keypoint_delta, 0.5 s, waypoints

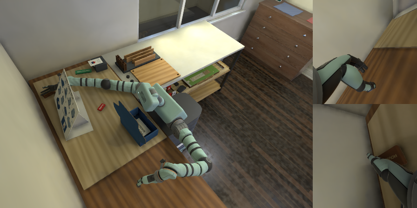R -769 1146 953, -53 -37 -76, -68 73 11, 24, tips 46 87 63, 23 121 81, 5 127 87. L 25 1118 288, -20 98 -6, 94 21 27, 40, tips 13 -13 105, 18 -66 105, 4 -65 105. Base. Camera 2050, 7 79 61, 100 -9 0

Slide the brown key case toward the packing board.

R501503500501498499496505500t501500500i500500500m498502498 L500500500504501501495500498t500500500i500501500m500500500 B500500500
